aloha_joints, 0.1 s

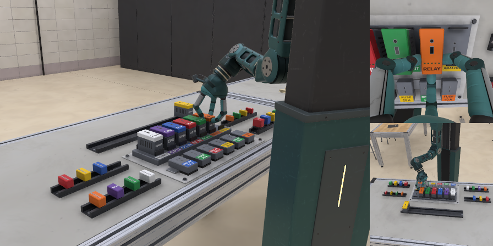R joints 4 -3 100 45 -90 86, 391 69 875, 16 7 -98, 1 -100 -7, 30, tips 0 -25 150, 23 13 150, -16 9 148. Torso joints 811. Base. Camera -704 554 1245, 89 -32 -31, -33 -94 2
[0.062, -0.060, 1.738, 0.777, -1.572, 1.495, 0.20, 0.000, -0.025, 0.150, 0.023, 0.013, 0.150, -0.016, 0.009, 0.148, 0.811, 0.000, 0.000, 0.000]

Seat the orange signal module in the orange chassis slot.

[0.051, -0.045, 1.696, 0.768, -1.554, 1.494, 0.10, 0.000, -0.007, 0.141, -0.001, -0.001, 0.136, 0.003, -0.002, 0.135, 0.810, 0.000, 0.000, 0.000]
